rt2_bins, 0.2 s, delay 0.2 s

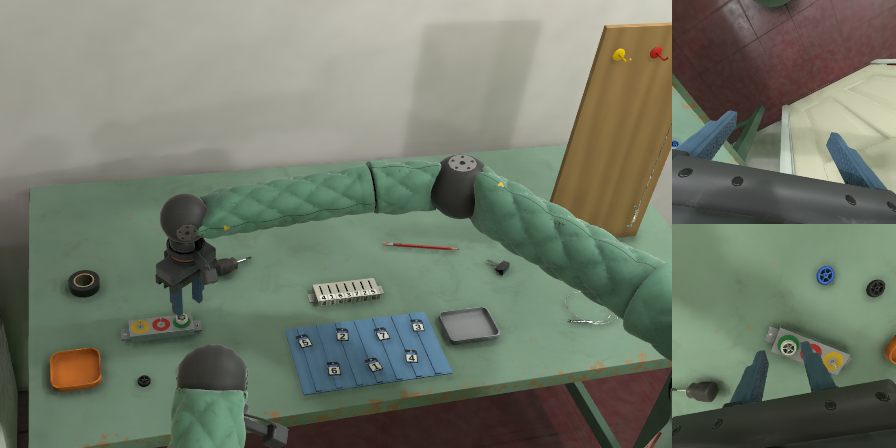R 993 -160 881, 0 0 -100, 24 97 0, 40. L 677 250 1047, 0 0 -100, 0 100 0, 110. Camera 300 847 2084, 29 -72 -63, -89 -44 9

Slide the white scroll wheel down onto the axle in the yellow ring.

0 133 128 114 128 128 128 161 128 128 128 128 128 128 0
